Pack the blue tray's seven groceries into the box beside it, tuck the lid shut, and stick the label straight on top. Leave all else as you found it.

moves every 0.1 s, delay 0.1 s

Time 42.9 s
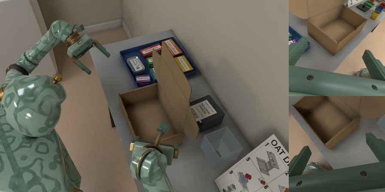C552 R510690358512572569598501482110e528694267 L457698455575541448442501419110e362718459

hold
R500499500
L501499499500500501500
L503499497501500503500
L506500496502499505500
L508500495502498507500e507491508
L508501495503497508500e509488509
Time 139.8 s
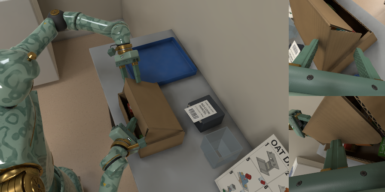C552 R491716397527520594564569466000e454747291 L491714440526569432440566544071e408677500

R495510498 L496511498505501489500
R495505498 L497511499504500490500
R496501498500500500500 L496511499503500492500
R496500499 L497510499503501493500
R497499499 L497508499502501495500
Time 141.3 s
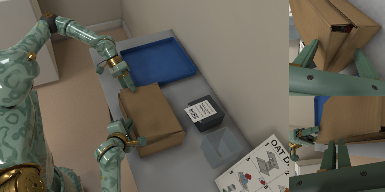C552 R490708390522554582529576442006e476731296 L489726439550564442466577554072e397683504

R525485500487515523500e541445510 L500515500504501489500
R533492506489520519504e530450508 L500513500504501489500e495504501
R542502512493525514500e521459509 L501512501504500491500
R546509516496529509503e515468512 L500508500503500493500
R548513518497530506500e512472517 L500506500502500496500
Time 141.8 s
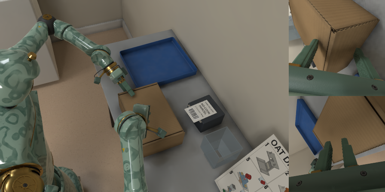C552 R509706395528574561477567429023e492706302 L489732439562557446480578560071e394686504

R549514520498531505503e511472522 L500504500501500497500
R548515519498530505500e509472527
R548516519498530505503e507471533
R544514518498528504500e504472536 L499503500501501501497
R538513516498525503500e501474537 L499503500501500501497
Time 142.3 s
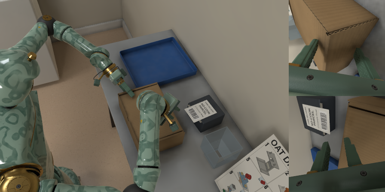C552 R535714405547582534434558452029e497690318 L490732439563555446483578560071e394687504

R528509512499517502500e499480529
R517505508500510500500e499487520
R507502504500504499500e499494509
hold
R499500502
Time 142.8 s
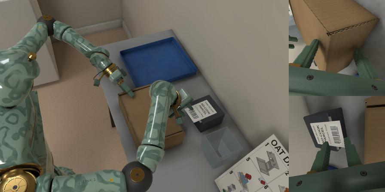C552 R544717408551583524425556464029e496684326 L490732439564555446483579559070e394687504

R499501501
hold
hold
R503512504e500501505 L498497503
R507524507e499502507 L497491506
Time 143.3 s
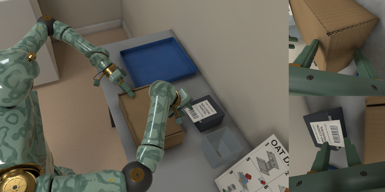C552 R545719409551583524425556464029e496684327 L489732439563555446483578560069e393687505

R510525508e498502508 L497483509
R509519506e498501509 L496478508
R508516504e498501508 L496475509
R508513503e498503507 L496474510
R508502504 L496475509
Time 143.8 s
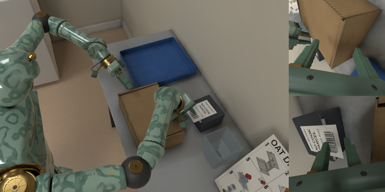C552 R550731413550583524425556464029e495685332 L488721444563556446482578560069e388682506

R506491503500499500487 L497480507
R504486502 L498485505
R503488501500500500500 L499490504
R501493500 L499495502
R499497500
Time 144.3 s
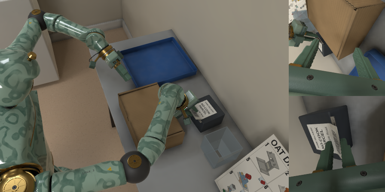C552 R552726414550583524425556464016e494683334 L487713447563556446482578560069e386680506

hold
R499500500500500500484
hold
hold
hold
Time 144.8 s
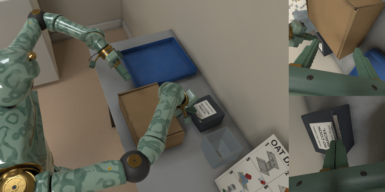C552 R552725414551582525426557464000e494683334 L487713447563556446482578560069e386680506

hold
hold
R498491499 L502497500494494507492
R498478498 L505494501488487515482
R498465498500500499500 L507492502484484519500
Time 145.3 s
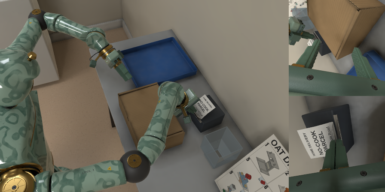C552 R552721414550583524425556464000e494680334 L488712447562558447468580551051e387680506

R495460498501501498500 L506492502483483520491
R489456498501502497500 L506493501483482520500
R481458497502502496500 L506493501483482520491
R467470497502502495500 L505493501483482520500
R455486499502502495500 L505493501483483520491e509491498
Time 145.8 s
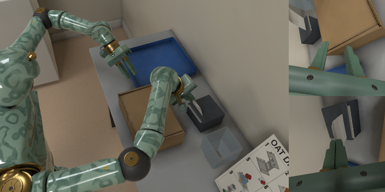C552 R543700412557579525429562467000e495668329 L491709448556563446428569507033e393677505

R449495501503502496500e499484490 L505493501483483520500
R446499501503502496500e497481495 L506492501483482520491
R447501500502503496500e496484501 L505493501483482520500
R449503501501502496500 L506493501483483520493
R460502501501501497500 L507492501483483520500
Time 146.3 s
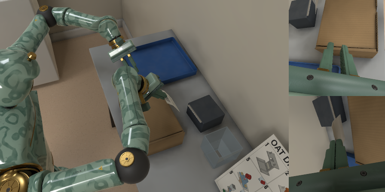C552 R515699413565572526433569473000e493660327 L495705449548565442413532463006e399673503

R472502500501501499500 L506491500484483519494
R486501500 L505493500487486515500
R495500500500500500500 L503495500491490510500
L502498500495495505500
L500499500
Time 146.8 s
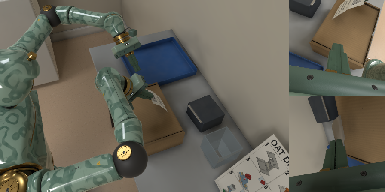C552 R508700413566571526434571474000e492659329 L497702449545564438419500441000e402672502

hold
hold
hold
hold
R496509499 L508503489
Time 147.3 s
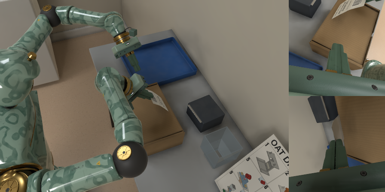C552 R508700413566571526434571474000e492659329 L497702449545564438419500441000e402672502

R493518497 L516507478
R489521495 L524510469
R485522494 L528512464
R486522495 L528514462
R488523496 L526515462500501500500
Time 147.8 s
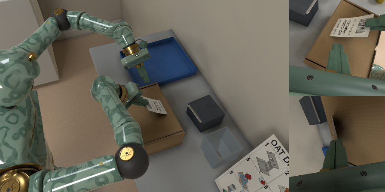C552 R502711410566571526434571474000e494664330 L510708433545564438419499441000e418674495

R492521497 L522518464e531504480
R495517497 L517521467e525504482
R497509498 L513521471
R498502500 L509519477
L504516486
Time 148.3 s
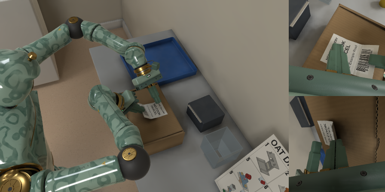C552 R500719409566571526434571474000e494667331 L519719416544564437419499442000e431677485

L501512496
L500509500
L500506501
L499504500
hold
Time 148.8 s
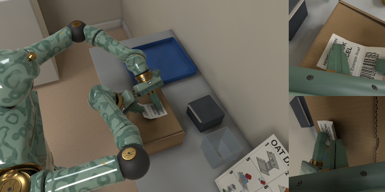C552 R499719410566571526434571474000e494667331 L519723415545564437419500442000e432679485

L499503500501500500500
hold
hold
R499499499500500500512
hold
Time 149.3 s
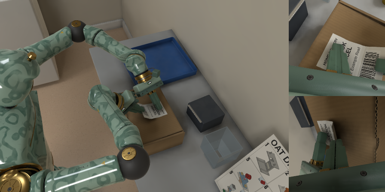C552 R499719409566571526434571474005e494667331 L519723415545564438419501442000e432679485

hold
hold
R499498499500500500505
R494489493499498500500
R491479485498494500508
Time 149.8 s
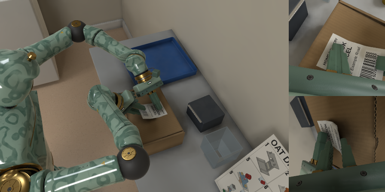C552 R498717408566571526434571473017e494666330 L519723415545564438419501442000e432679485

R505477471496486498500
R523481459493477497507e503496427
R532482452491472497500
R532482452491471497506
R529483455492473497500
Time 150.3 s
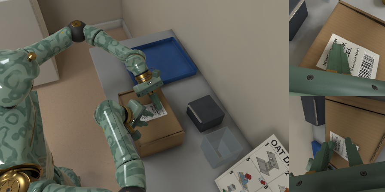C552 R508706387554572543456568441038e492665292 L519723414545564438419501442000e432679485

R527485459493476497500
R520489470495483498500
R512494482497490499500
R505497493498495499500
R501499498499499499503
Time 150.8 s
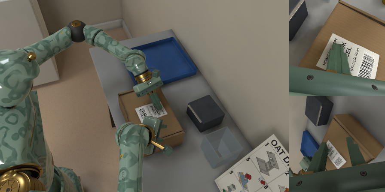C552 R517701373544574551477564426038e485668274 L519723415545564438419501442000e432679485

hold
R500500500
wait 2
L498503499
L495503498
L490503497
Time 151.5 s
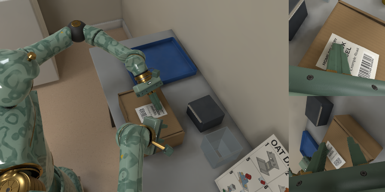C552 R517701373544574551477564426041e485668274 L518723414545564438419500442000e432679485

L485503495
L481503493
L479503492
L478504491500500501500
L477503491
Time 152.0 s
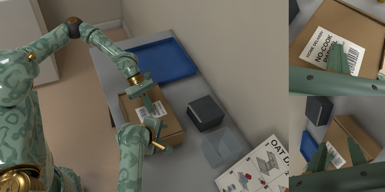C552 R517701373544574551477564426041e485668274 L509723410546564438419501441000e427677489

L479503492
L482502494
L487502495
L492502497
L495502498
